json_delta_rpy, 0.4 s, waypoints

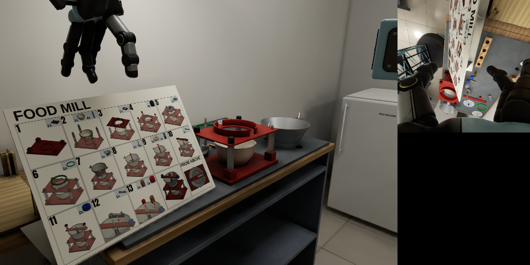R 682 234 330, -15 0 -99, 98 -12 -15, 115, tips 0 -73 176, 30 125 157, 0 65 178, -30 124 157. Base. Camera 175 722 393, 47 -83 -29, -87 -50 0

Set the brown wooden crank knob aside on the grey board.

{"arm": {"position": {"x": 52.6, "y": -41.2, "z": -11.8}, "rotation": {"roll": -3.3, "pitch": -1.3, "yaw": 14.9}, "grip": 0.57, "thumb": {"thumb_x": 0.0, "thumb_y": 12.6, "thumb_z": 0.0}, "index": {"index_x": 0.0, "index_y": 0.1, "index_z": -0.1}, "middle": {"middle_x": 0.0, "middle_y": -18.3, "middle_z": 0.0}, "ring": {"ring_x": 0.0, "ring_y": 0.3, "ring_z": -0.3}}}
